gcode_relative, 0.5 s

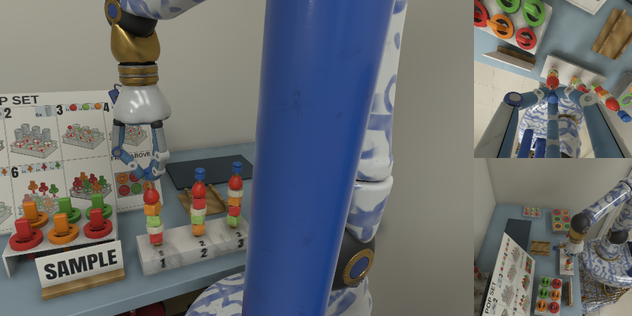R 338 161 192, -5 -3 -100, -16 -99 4, 13, tips 0 -15 147, 12 7 147, -13 7 147. Base. Camera -178 248 438, 82 -41 -40, -43 -90 5

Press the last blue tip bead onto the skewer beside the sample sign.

G91 G1 X-0.7 Y-0.5 Z-15.8 A-0.1 B0.1 C0.0 S0.0
